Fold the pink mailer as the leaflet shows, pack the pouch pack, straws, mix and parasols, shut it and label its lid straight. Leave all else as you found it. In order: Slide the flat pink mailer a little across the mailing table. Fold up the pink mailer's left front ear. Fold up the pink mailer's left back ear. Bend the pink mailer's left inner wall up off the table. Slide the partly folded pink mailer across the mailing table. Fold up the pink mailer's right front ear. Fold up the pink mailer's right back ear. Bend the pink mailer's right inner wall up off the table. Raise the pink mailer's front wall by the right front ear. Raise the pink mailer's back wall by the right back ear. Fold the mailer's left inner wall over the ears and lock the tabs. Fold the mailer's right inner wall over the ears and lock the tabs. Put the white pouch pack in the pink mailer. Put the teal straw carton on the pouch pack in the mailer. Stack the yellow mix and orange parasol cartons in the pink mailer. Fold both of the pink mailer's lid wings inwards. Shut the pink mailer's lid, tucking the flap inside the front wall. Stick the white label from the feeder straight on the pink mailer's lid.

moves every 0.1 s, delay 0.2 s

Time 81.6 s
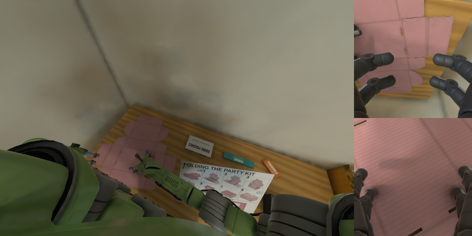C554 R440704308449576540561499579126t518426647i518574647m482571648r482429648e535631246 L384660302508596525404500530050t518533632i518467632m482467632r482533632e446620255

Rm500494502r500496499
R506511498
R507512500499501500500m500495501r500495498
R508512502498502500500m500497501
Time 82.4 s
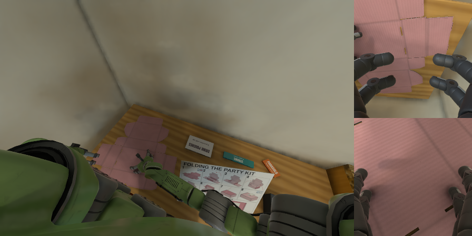C553 R442704311451576543563497578126t518426647i518574647m482566649r482423645e536631247 L384660302508596525404500530050t518533632i518467632m482467632r482533632e447620256

R506511501m500507498r500501501
Rm500507498r500502501
Rm500508497r500502501
Rm500507497r500503501 L501503500499500500500
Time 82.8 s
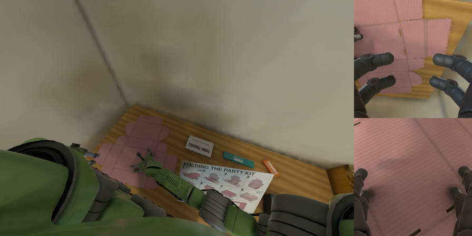C553 R442704311451576543563498577126t518426647i518574647m482570648r482423645e536631247 L384660302508596525404500530050t518533632i518467632m482467632r482533632e446620255

Rm500507497r500503502 L499517496496498499500
Rm500506498r500504502 L497533493492497498500
L496540491490496498500
L496541491490496498500
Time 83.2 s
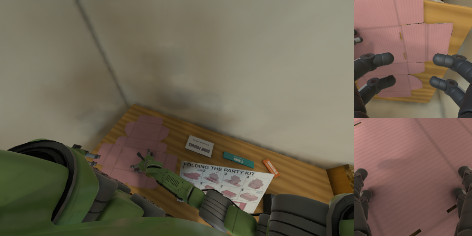C553 R442704311450576542563499577126t518426647i518574647m482575646r482424646e536631247 L383668300509598520404503527050t518533632i518467632m482467632r482533632e445622256

Rr500505502 L497541491491496498500
Rm500501499 L497541491490496498500
Rr500505502 L497540491490496499500
Rm500500499r500506502 L497537491491497499500
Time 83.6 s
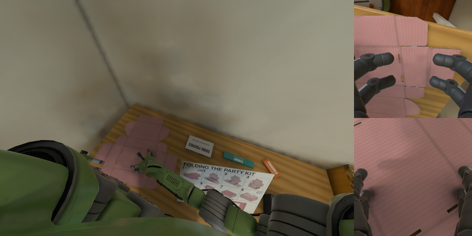C553 R442704311450576542563500577126t518426647i518574647m482577646r482424646e536631247 L381686296513599506403511520050t518533632i518467632m482467632r482533632e442628258

Rm500499500 L499523494495498500500
Rm500499501 L500508498
Rm500498502r500507503
L501499500500500500500
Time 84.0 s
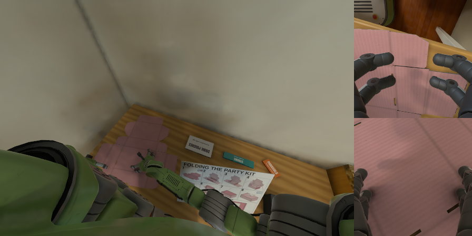C554 R443704311450576541563500577126t518426647i518574647m482577645r482424646e536631247 L380697293514599498402514516050t518533632i518467632m482467632r482533632e440630259

Rm500497501r500508503
Rm500497501r500508503
Rm500496501r500509503
Rm500496502
Rm500495502 L500500501
Rr500510504 L500500502
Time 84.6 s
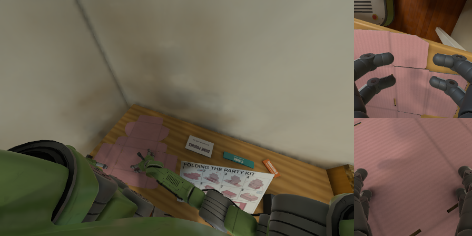C553 R443704311450576542563500577126t518426647i518574647m482577645r482424646e536631247 L380697293514599498402514516050t518533632i518467632m482467632r482533632e440630259

Rm500494502
Rm500494503r500511504
Rm500493503
Rr500512504
Rm500492503 L501508501
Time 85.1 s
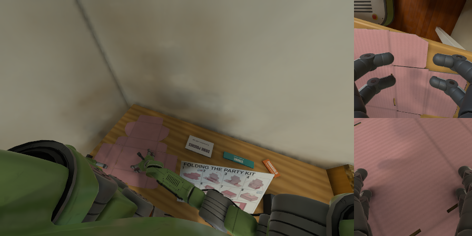C553 R443704311450576542563499577126t518426647i518574647m482576646r482424646e536631247 L380697293514599498402514516050t518533632i518467632m482467632r482533632e440630259

Rr500512504 L501522501
Rm500491503r500513505 L501526501
L501520500
Rm500490503r500514505 L502514500
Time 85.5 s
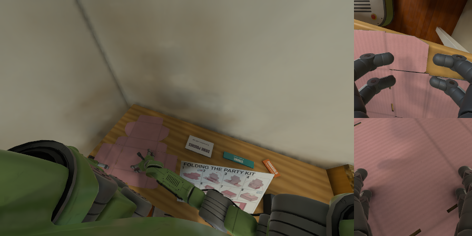C553 R442704311450576542563499577126t518426647i518574647m482576646r482424646e536631247 L380704293514599498402514516050t518533632i518467632m482467632r482533632e439633260

L502512500
Rm500490504r500515505 L503509499
Rm500489504 L506504499
Rr500516505 L507501499
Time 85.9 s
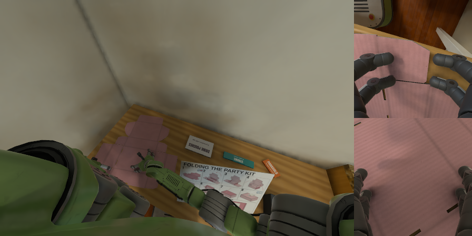C553 R443704311450576542563500577126t518426647i518574647m482576646r482424646e536631247 L381709293514599498402514516050t518533632i518467632m482467632r482533632e439634259

Rm500488504 L508501499
Rr500516505 L507501500
Rm500487505r500517505 L505501500
hold
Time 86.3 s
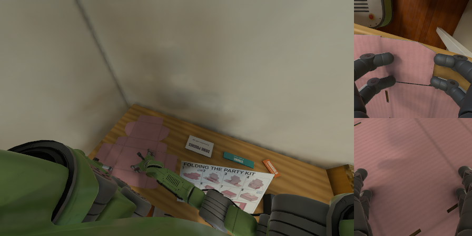C553 R443704311450576541563500577126t518426647i518574647m482577645r482424646e536631247 L383709293513599498402513516052t518535632i518467632m482467632r482535632e442634258

Rm500486505r500517505 Lt500496499
Rm500485505r500518505 Lr500497500
Lt500495499
Rm500484505 L503500500499500500500
Rr500519505 L503498500500500501500r500497500
Rm500483506 L504497499500500503500t500495499r500497500
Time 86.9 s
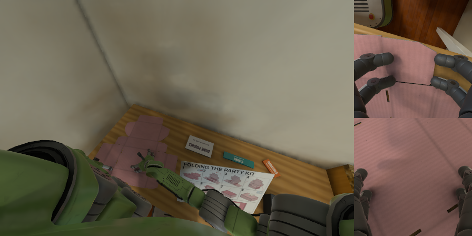C553 R443704311450576541563500577126t518426647i518574647m482577646r482424646e536631247 L383709293513599498402513516051t518535632i518467632m482467632r482534632e442634258

Rr500520506 L505496499501500506500
Rm500482506 L506496500501500509500t500494499r500497500
L507495500502500511500r500496500
Rm500482505r500520506 L508494499502500513500
